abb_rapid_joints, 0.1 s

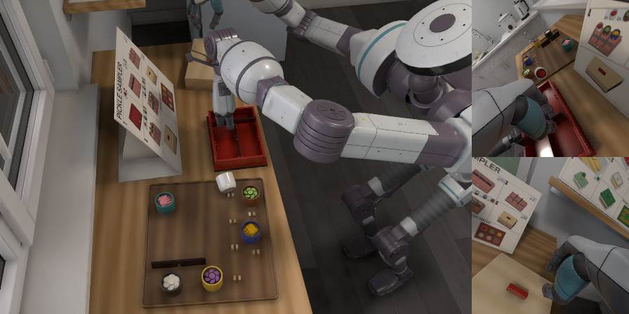R joints 37 68 45 116 58 -105 28, 541 -670 169, 6 -3 -100, 88 -48 7, 27, tips 22 34 153, 30 82 155, 6 82 154. L joints 143 -11 -96 76 101 -111 157, 638 -289 71, -11 -17 -98, -28 -94 19, 0, tips 21 -47 153, 30 -67 155, 5 -67 155. Torso joints 279. Base. Camera 1027 670 1102, -27 -59 -76, -91 41 0
T_ROB_R: MoveAbsJ [36.5,68.0,44.9,115.7,58.0,-105.1,27.7], vmax, fine, tool0;
T_ROB_R: g_MoveTo 27.5;
T_ROB_R: Set_thumb [21.7,34.1,152.7];
T_ROB_R: Set_index [29.7,81.9,154.6];
T_ROB_R: Set_middle [5.8,82.0,154.1];
T_ROB_L: MoveAbsJ [142.9,-11.4,-95.7,75.9,101.3,-110.7,157.0], vmax, fine, tool0;
T_ROB_L: g_MoveTo 0.0;
T_ROB_L: Set_thumb [21.3,-46.9,152.7];
T_ROB_L: Set_index [30.0,-66.6,154.6];
T_ROB_L: Set_middle [5.5,-67.0,154.5];
Set_torso [279.2];
Set_base [0.0,0.0,0.0];

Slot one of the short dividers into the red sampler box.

T_ROB_R: MoveAbsJ [36.5,68.1,44.8,115.6,58.1,-105.0,27.7], vmax, fine, tool0;
T_ROB_R: g_MoveTo 27.9;
T_ROB_R: Set_thumb [21.8,33.9,152.7];
T_ROB_R: Set_index [29.6,82.2,154.6];
T_ROB_R: Set_middle [5.8,83.0,154.3];
T_ROB_L: MoveAbsJ [142.7,-11.1,-95.9,76.1,101.0,-110.5,157.0], vmax, fine, tool0;
T_ROB_L: Set_thumb [23.3,-64.0,146.8];
T_ROB_L: Set_index [29.4,-56.4,150.8];
T_ROB_L: Set_middle [6.0,-60.2,151.4];
Set_base [-0.1,0.0,0.0];
